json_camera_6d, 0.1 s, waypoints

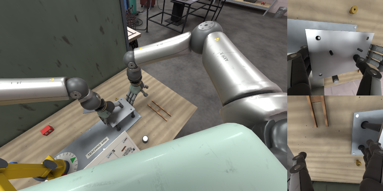R -36 -3 729, 5 48 88, -71 64 -31, 126, tips 0 -86 138, 23 85 140, 0 85 140, -23 85 140. L -178 109 640, 16 38 91, 70 -70 17, 99, tips 0 59 145, 23 -58 147, 0 -58 146, -23 -58 147. Base. Camera 709, 0 -56 -83
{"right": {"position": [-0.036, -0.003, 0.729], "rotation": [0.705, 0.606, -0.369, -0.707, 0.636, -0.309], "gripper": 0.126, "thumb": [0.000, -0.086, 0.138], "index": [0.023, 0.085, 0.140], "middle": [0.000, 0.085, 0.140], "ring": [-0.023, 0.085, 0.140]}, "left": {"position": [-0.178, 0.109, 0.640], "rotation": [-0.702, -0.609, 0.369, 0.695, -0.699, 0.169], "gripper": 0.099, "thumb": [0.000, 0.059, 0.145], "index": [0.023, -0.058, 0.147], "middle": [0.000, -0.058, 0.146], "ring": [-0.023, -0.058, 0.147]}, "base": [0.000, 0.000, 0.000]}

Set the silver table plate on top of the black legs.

{"right": {"position": [-0.040, -0.001, 0.727], "rotation": [0.715, 0.593, -0.371, -0.698, 0.636, -0.330], "gripper": 0.126, "thumb": [0.000, -0.087, 0.138], "index": [0.023, 0.089, 0.137], "middle": [0.000, 0.091, 0.137], "ring": [-0.023, 0.092, 0.136]}, "left": {"position": [-0.175, 0.106, 0.641], "rotation": [-0.702, -0.609, 0.369, 0.694, -0.701, 0.164], "gripper": 0.084, "thumb": [0.000, 0.059, 0.145], "index": [0.023, -0.052, 0.147], "middle": [0.000, -0.052, 0.147], "ring": [-0.023, -0.054, 0.148]}, "base": [0.000, 0.000, 0.000]}
